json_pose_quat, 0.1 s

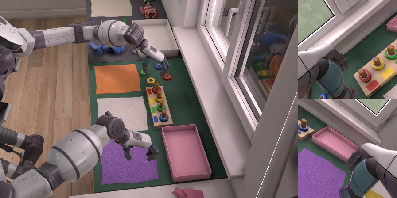R 731 -311 131, 0 0 -100, 99 11 0, 62, tips 21 17 153, 30 99 154, 6 99 155. L 834 245 125, 0 0 -100, -100 7 0, 62, tips 21 -17 153, 30 -99 155, 5 -100 155. Base. Camera 675 -1175 1287, 7 72 -69, 100 -6 4
{"right": {"position": [0.731, -0.311, 0.131], "rotation": [0.001, 0.668, 0.744, -0.001], "gripper": 0.062, "thumb": [0.021, 0.017, 0.153], "index": [0.030, 0.099, 0.154], "middle": [0.006, 0.099, 0.155]}, "left": {"position": [0.834, 0.245, 0.125], "rotation": [0.001, 0.680, -0.733, 0.000], "gripper": 0.062, "thumb": [0.021, -0.017, 0.153], "index": [0.030, -0.099, 0.155], "middle": [0.005, -0.100, 0.155]}, "base": [0.000, 0.000, 0.000]}

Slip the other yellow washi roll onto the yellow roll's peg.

{"right": {"position": [0.731, -0.312, 0.131], "thumb": [0.022, 0.017, 0.153]}, "left": {"position": [0.829, 0.285, 0.117], "rotation": [0.003, 0.685, -0.729, -0.002], "middle": [0.005, -0.099, 0.155]}}
